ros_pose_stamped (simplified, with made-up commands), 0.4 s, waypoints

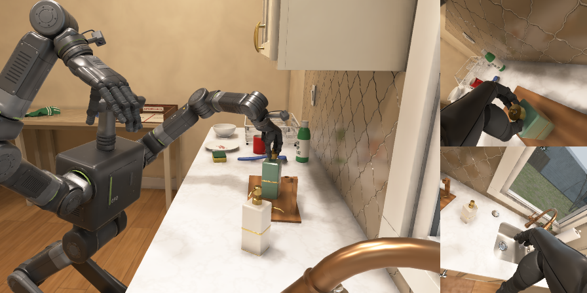R 372 -342 398, 0 0 -100, 100 0 0, 96, tips 15 -12 123, 21 106 124, 4 106 125, -13 107 122, -28 104 102. L 601 238 179, 1 4 -100, -30 -95 -4, 25, tips 16 -27 124, 24 -67 125, 5 -67 125, -10 -43 56, -22 -42 51. Base. Camera 812 -888 546, -33 90 -29, 94 35 0
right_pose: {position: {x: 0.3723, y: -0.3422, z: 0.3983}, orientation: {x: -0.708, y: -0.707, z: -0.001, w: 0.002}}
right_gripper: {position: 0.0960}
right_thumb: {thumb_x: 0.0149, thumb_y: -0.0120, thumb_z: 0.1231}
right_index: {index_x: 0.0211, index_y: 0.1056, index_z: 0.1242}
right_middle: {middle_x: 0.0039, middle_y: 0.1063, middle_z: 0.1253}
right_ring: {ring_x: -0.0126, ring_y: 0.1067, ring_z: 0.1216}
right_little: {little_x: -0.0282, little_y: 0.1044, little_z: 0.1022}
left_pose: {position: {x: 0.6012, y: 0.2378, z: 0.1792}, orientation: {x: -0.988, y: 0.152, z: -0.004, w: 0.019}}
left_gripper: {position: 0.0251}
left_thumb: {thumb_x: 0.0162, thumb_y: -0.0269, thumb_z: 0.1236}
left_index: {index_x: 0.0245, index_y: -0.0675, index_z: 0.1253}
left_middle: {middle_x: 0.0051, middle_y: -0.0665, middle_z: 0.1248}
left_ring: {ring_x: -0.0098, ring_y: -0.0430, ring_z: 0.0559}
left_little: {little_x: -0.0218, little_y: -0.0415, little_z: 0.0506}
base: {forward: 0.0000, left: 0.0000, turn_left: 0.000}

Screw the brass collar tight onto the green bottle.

right_pose: {position: {x: 0.3730, y: -0.3405, z: 0.3987}, orientation: {x: -0.708, y: -0.707, z: 0.000, w: 0.001}}
left_pose: {position: {x: 0.6005, y: 0.2397, z: 0.1732}, orientation: {x: -0.845, y: 0.535, z: -0.006, w: 0.013}}
left_gripper: {position: 0.0105}
left_thumb: {thumb_x: 0.0172, thumb_y: -0.0528, thumb_z: 0.1145}
left_index: {index_x: 0.0214, index_y: -0.0514, index_z: 0.1203}
left_middle: {middle_x: 0.0052, middle_y: -0.0542, middle_z: 0.1206}
left_ring: {ring_x: -0.0099, ring_y: -0.0424, ring_z: 0.0562}
left_little: {little_x: -0.0215, little_y: -0.0416, little_z: 0.0506}
base: {forward: 0.0000, left: 0.0001, turn_left: 0.000}
